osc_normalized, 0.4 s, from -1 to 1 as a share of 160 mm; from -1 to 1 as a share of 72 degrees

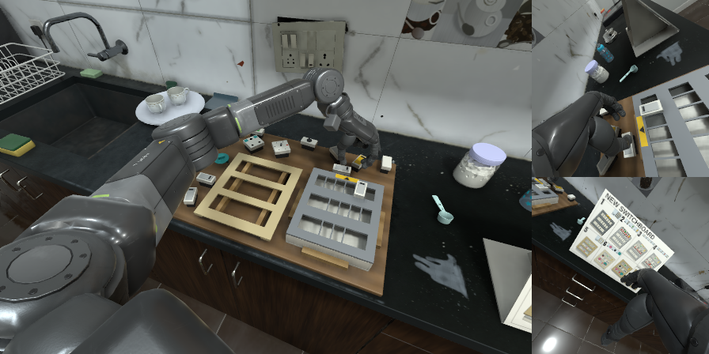R 308 -465 225, 0 0 -100, 97 24 0, 96, tips 15 -12 123, 21 106 124, 4 106 125, -13 107 122, -28 104 102. L 589 178 93, 0 -2 -100, -52 85 -2, 36, tips 15 -21 124, 24 -72 125, 6 -72 125, -10 -40 63, -22 -40 57. Base. Head 38 44. Camera 70 49 542, 54 44 -72, 61 -79 -2

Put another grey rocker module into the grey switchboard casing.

[0.002, 0.002, 0.000, 0.000, 0.000, 0.000, -1.00, 0.000, 0.000, 0.000, 0.000, 0.000, 0.000, 0.000, 0.000, 0.000, 0.000, 0.000, 0.000, 0.000, 0.000, 0.000, 0.346, 0.356, -0.096, 0.009, 0.017, 0.280, 0.25, 0.000, 0.000, 0.000, 0.000, 0.000, 0.000, 0.000, 0.000, 0.000, 0.000, 0.000, 0.010, 0.000, 0.000, 0.000, 0.000, 0.000, 0.000, 0.000, 0.000]
